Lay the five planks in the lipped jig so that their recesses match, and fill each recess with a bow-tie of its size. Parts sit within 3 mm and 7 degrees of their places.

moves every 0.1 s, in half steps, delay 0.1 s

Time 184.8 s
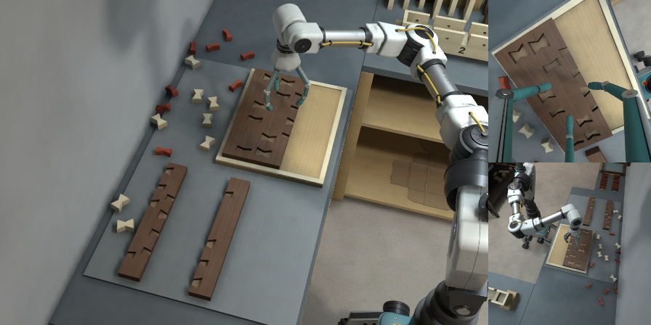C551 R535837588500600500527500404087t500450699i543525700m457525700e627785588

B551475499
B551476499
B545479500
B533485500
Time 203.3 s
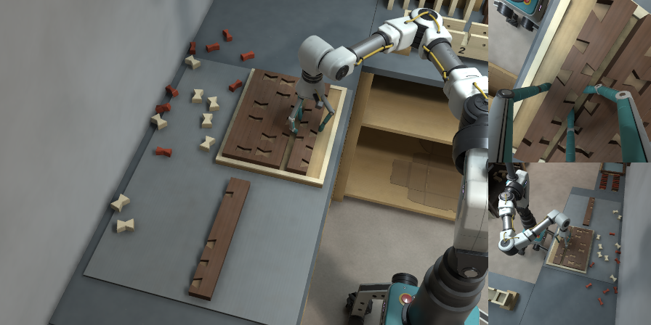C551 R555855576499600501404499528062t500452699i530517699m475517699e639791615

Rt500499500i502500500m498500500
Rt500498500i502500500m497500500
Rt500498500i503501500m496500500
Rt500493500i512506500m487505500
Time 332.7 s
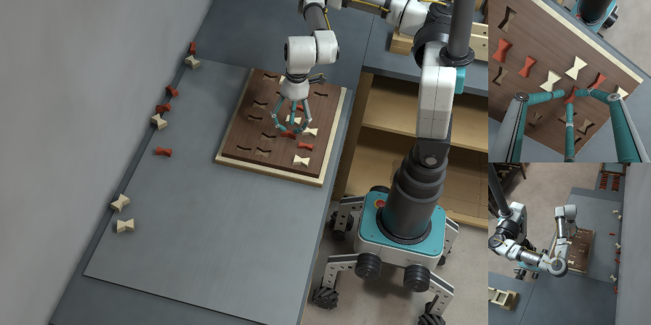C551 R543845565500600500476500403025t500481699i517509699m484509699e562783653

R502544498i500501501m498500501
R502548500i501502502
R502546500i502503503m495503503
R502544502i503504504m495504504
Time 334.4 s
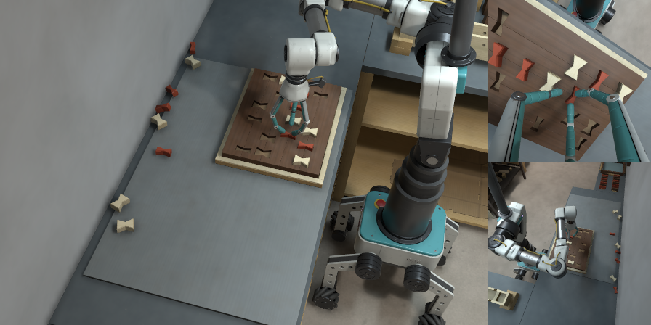C551 R542846565500600499473499404035t500476699i517513701m479515702e563785654

R475470527502498504500i513508502m499499499e512476522
R453476553502500506500i496495497m510492496
R428490579502500508500i490490495m511491496
R410498598502500510500i490491495m507494497
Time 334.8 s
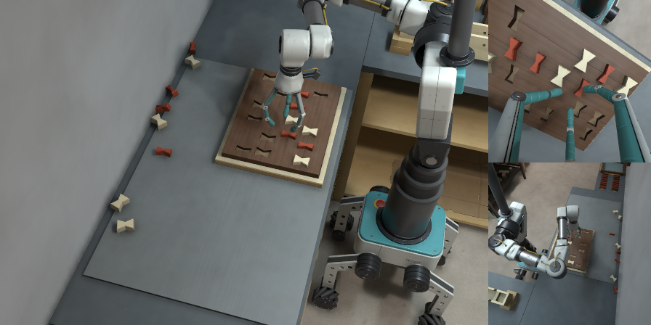C551 R536842571498600501474500404047t500475699i529519703m474516701e564782656

R402500606504500512500
R400498608504500512500
R398498608504500512500
R396500608504500512500e525502540
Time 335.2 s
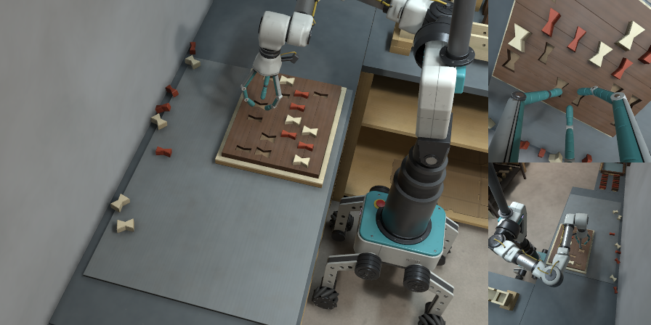C551 R519842590492600502474500403037t500475699i522513699m478512699e569782666

R396500608504500512500e523500534
R398498608504500514500
R398498610504500514500
R398500608504500514500
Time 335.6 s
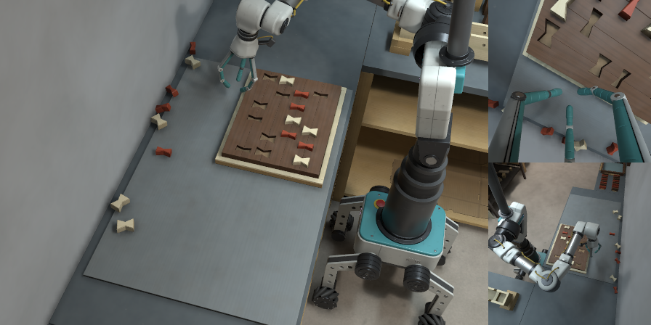C551 R500842609485599504474500403037t500475699i521513699m478512699e573782672

R398500610504500512500
R398500608504500512500e500502500
R404500602504500512500
R412502592504500512500
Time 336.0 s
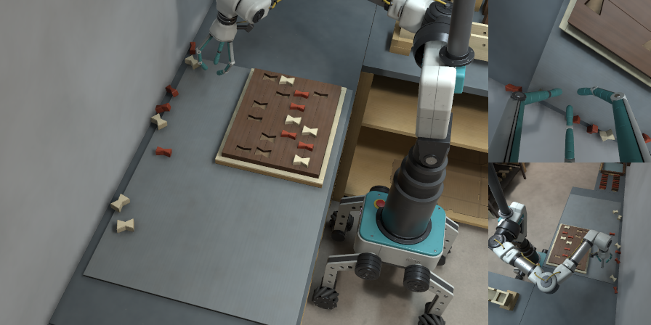C551 R480842631478597506474500403037t500475699i521513699m478512699e574783673

R431510573504500510500
R453522549504500508500
R475530527
R490536508
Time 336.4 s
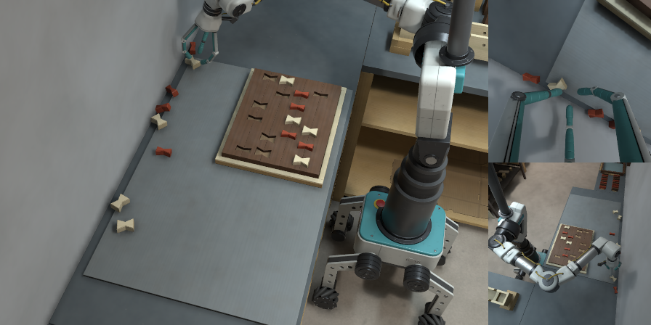C551 R470845641475596507474500403037t500475699i521513699m478512699e573784672

R498532500
R502522498
R502510496
hold
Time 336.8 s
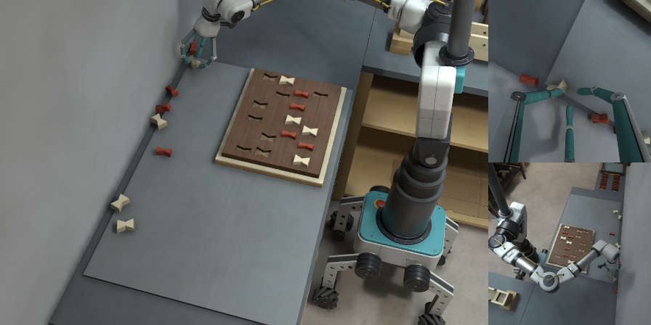C551 R469850642474596508474501403037t500475699i521513699m478512699e573788672

hold
hold
R502498498
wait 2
R502496498
R502494500
R506492506500504504500
R508492512500506508500
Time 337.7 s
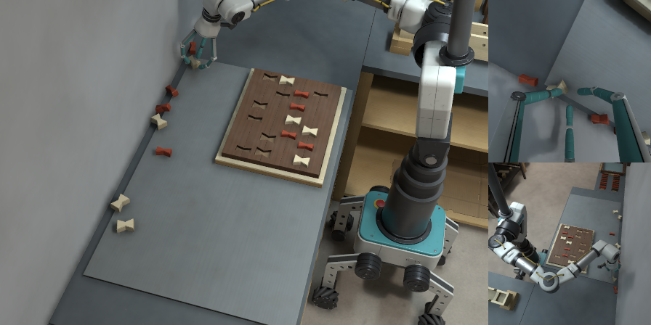C551 R469850642474596508474501403037t500475699i521513699m478512699e573788672

R514494522500510514500
R517498530500512516500e537508543
R515504526498512514500
R510506518498508510500
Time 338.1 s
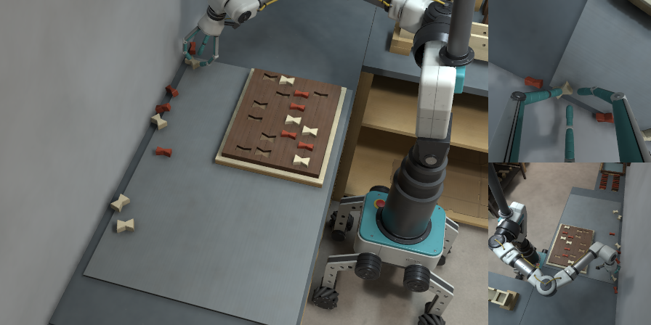C551 R470849646468594509469499405037t500475699i521513699m478512699e577789677

R506506506
hold
hold
hold
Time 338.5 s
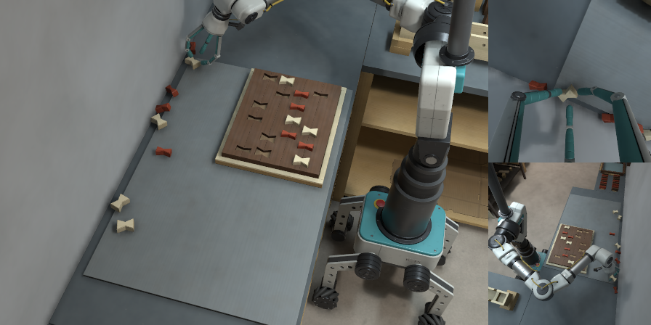C551 R471851649464593510466497406037t500475699i521513699m478512699e580790681

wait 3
R502492498
R502484498
R502468498
R500456494502500500500t500502500i499499500m502499500
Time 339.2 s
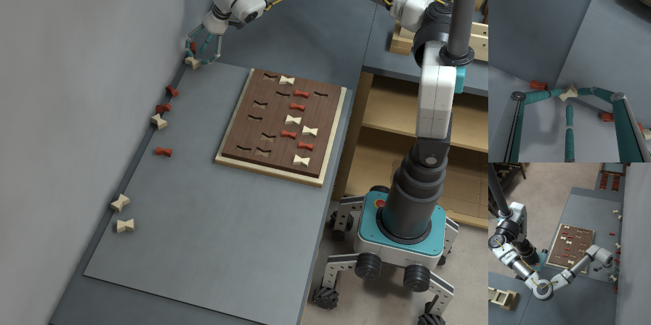C551 R471849649464593510466497406037t500475699i521513699m478512699e580789681

R498452482504496500500t500505500i497498500m504498500
R491460466504492500500t500504500i497498500
R483474436508482500500t500501500i499499500m501499500
R474486408512474498500t500505498i494496498m506496498e457488445
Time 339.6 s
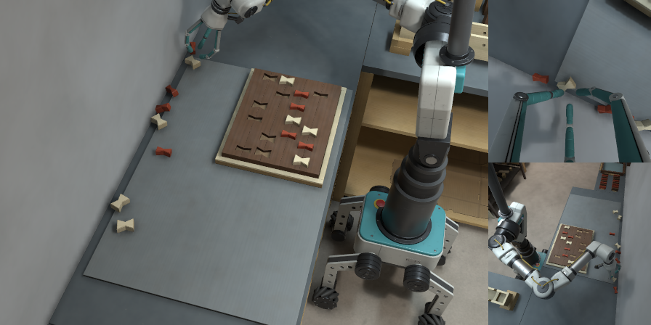C551 R470842644463593510470499405029t500480699i519511699m482510699e578786678

R468496379516466498500t500501500i499499500m501500500e447488427
R461498365516464500500t500502500i498499500m503499500e440488413
R461498357518460500500t500498501i502501501m498502501
R459498357518460500500i501501501
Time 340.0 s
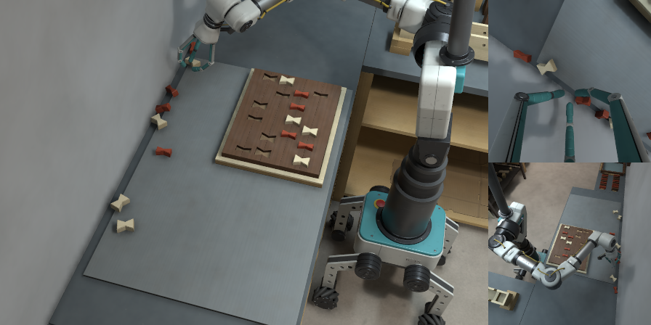C551 R463842622462592511491508401024t500482699i516509699m485509699e568783664

R461500359518460500500
R461500363518462500500
R466502377516466500500e462494391
R472506395514470500500
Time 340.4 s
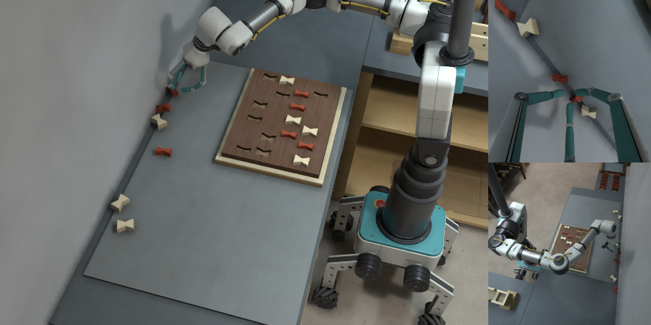C551 R457842601461591512512518402027t500481699i518510700m483510699e561783649

R483518426510480500500
R489526456506488500500
R496534482
R500534494
